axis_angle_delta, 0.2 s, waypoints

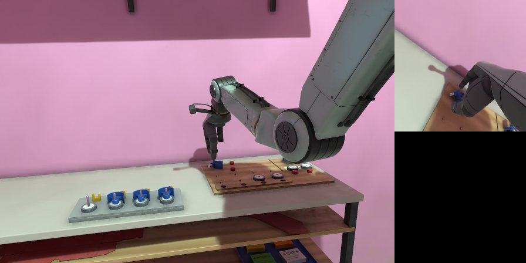R 254 -648 86, 0 1 -100, 4 -100 -1, 27, tips 19 24 149, 19 89 150, 8 52 89, -13 48 80. Base. Camera 385 254 378, -9 -97 -23, -99 10 -4

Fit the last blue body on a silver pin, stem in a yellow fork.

position: -2.7 -2.4 -0.7; rotation: -0.19 -0.03 -0.98 2.5; gripper: 2.7; thumb: 0.0 0.0 0.0; index: 0.0 0.0 0.0; middle: 0.0 0.0 0.0; ring: 0.0 0.0 0.0
base: 0.0 0.0 0.0
